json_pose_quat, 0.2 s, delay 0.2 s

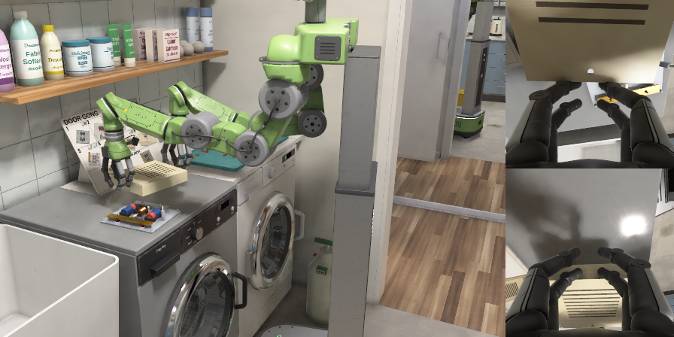R 527 -88 949, 6 12 -99, -90 44 0, 24, tips 18 -20 147, 18 20 146, -18 20 147, -18 -20 146. L 633 133 953, -1 -2 -100, -90 44 0, 24, tips 18 20 147, 18 -20 147, -18 -20 146, -18 20 146. Base. Camera -177 1565 1573, 23 -91 -34, -97 -25 0
{"right": {"position": [0.527, -0.088, 0.949], "rotation": [0.058, -0.527, 0.847, 0.037], "gripper": 0.024, "thumb": [0.018, -0.020, 0.147], "index": [0.018, 0.020, 0.146], "middle": [-0.018, 0.020, 0.147], "ring": [-0.018, -0.020, 0.146]}, "left": {"position": [0.633, 0.133, 0.953], "rotation": [0.007, 0.531, -0.847, 0.006], "gripper": 0.024, "thumb": [0.018, 0.020, 0.147], "index": [0.018, -0.020, 0.147], "middle": [-0.018, -0.020, 0.146], "ring": [-0.018, 0.020, 0.146]}, "base": [0.000, 0.000, 0.000]}

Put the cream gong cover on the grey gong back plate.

{"right": {"position": [0.528, -0.084, 0.951], "rotation": [0.061, -0.527, 0.847, 0.039], "middle": [-0.018, 0.022, 0.147], "ring": [-0.018, -0.023, 0.147]}, "left": {"position": [0.631, 0.130, 0.953], "rotation": [0.009, 0.529, -0.849, 0.008], "thumb": [0.019, 0.020, 0.147], "index": [0.018, -0.019, 0.147], "middle": [-0.018, -0.020, 0.147], "ring": [-0.018, 0.020, 0.147]}, "base": [-0.002, 0.015, 0.038]}
